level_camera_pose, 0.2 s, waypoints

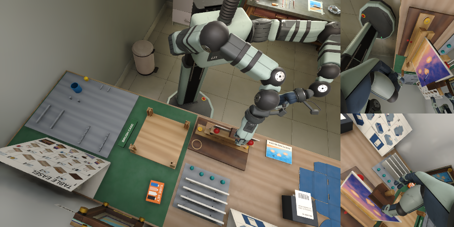R 316 639 207, 7 97 24, -34 25 -91, 54, tips 13 6 104, 20 72 106, 5 73 105, -8 34 56. L 479 655 330, -86 6 -50, 23 -84 -49, 0, tips 18 -37 68, 14 -40 105, 5 -37 63, -8 -34 56. Base. Camera 962, 3 91 42, 100 -3 0
R579660302507597524466525409054t500500500i500500500m500500500r500500500 L620664332414506450523416451000t500500500i500500500m500500500r500500500 B500500500

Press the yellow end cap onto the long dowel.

R579652302508597524466525409055m500501500 L620664332413506450522415451000r500500501 B500499500
